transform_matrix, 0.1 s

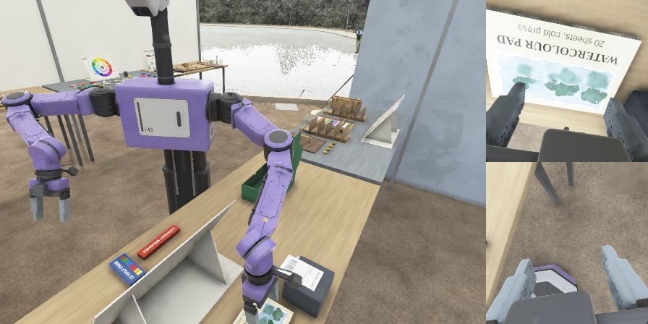R 439 -282 940, 34 0 -94, 1 -100 0, 76. L 627 400 849, 8 15 -99, -88 47 0, 90. Base. Camera 1046 360 1514, -87 -5 -48, -8 100 3
right matrix: 0.939 0.006 0.344 0.439 0.007 -1.000 0.000 -0.282 0.344 0.003 -0.939 0.940; gripper: 0.076
left matrix: -0.464 -0.882 0.079 0.627 -0.869 0.471 0.153 0.400 -0.172 0.003 -0.985 0.849; gripper: 0.090
base: 0.000 0.000 0.000

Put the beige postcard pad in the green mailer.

right matrix: 0.939 0.006 0.344 0.439 0.006 -1.000 0.000 -0.282 0.344 0.002 -0.939 0.940
left matrix: -0.464 -0.882 0.083 0.627 -0.868 0.472 0.154 0.400 -0.175 -0.001 -0.985 0.848
